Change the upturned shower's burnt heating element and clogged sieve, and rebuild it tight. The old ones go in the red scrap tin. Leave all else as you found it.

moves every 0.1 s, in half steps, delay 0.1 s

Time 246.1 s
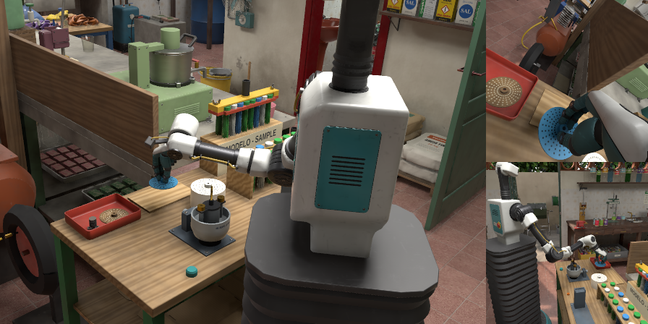C526 R453694609502600498441503581008t515535624i524559625m506559625r490543556l478542551e545653560

B457526449
B467520460
B482511478
hold
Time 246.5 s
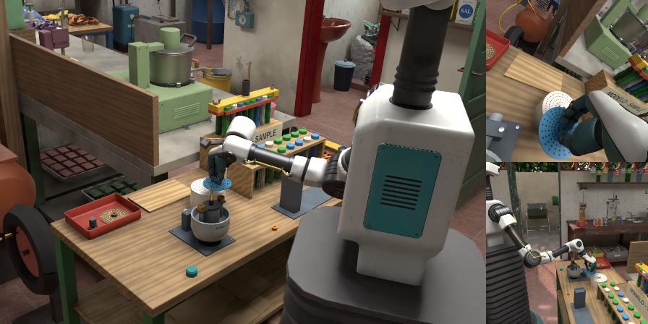C526 R494691606500600499453501588008t515535624i524559625m506559625r490542556l478542551e574654547

hold
hold
hold
hold
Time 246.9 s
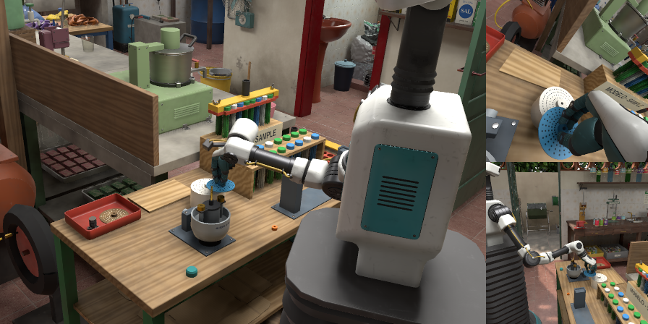C526 R494693608501600498454502589008t515535624i524559625m506559625r490542556l478542551e575654546

hold
Rt500512496i498492497
hold
hold
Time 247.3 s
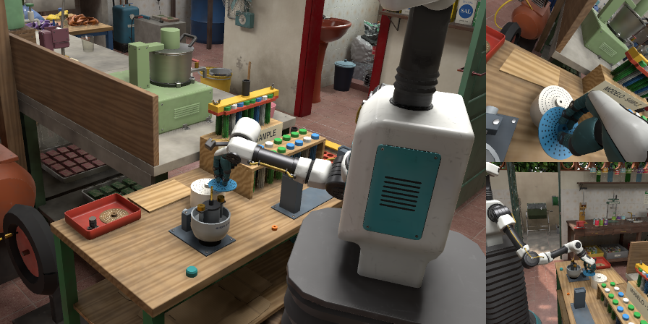C526 R495692607501600499454502589008t515535624i524559625m506559625r490542556l478542551e576654546

R497476486
R494448467500498500500
R490422435500496500500
R487412410500494500500
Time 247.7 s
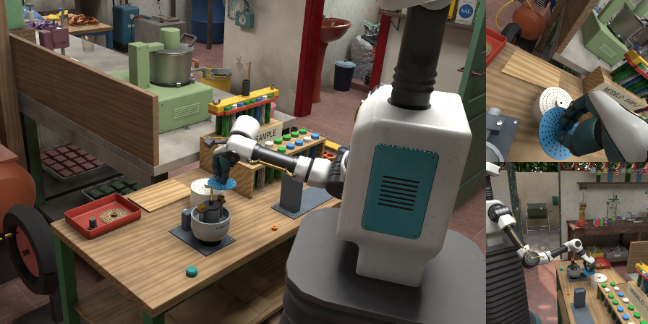C526 R494688605501600498454502589008t514535624i524558625m506559625r490542556l478542551e577653546

R482410391500492500500
R479418383500492500500
R477438382498494499500
R481462390498494499500
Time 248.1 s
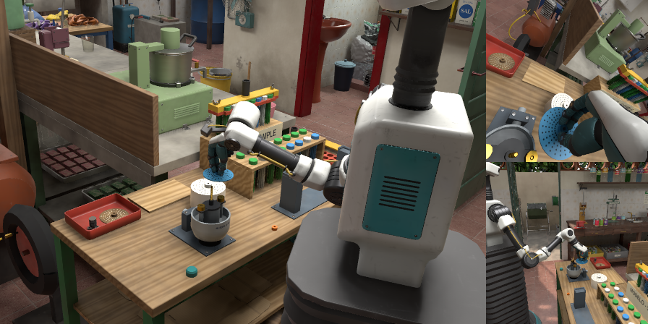C526 R492672586500600499450501587008t514535624i524558625m506559625r490542556l478542551e574657541

R486496418
R492522451
R498524480
hold
